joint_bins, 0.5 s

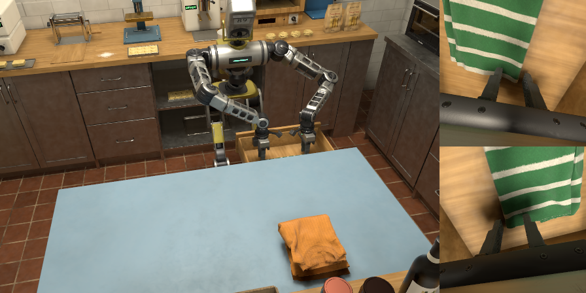R joints 85 1 -117 78 -96 61 -9, 436 38 717, 10 0 -100, 100 1 10, 36. L joints 47 53 -67 100 -120 78 -45, 435 266 714, 10 0 -99, -99 -1 -10, 36. Torso joints 343. Base. Camera 1832 -397 1932, -78 12 -62, 18 98 -2

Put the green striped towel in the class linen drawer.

120 125 125 120 124 123 127 82 124 125 125 122 124 121 127 83 128 128 128 128
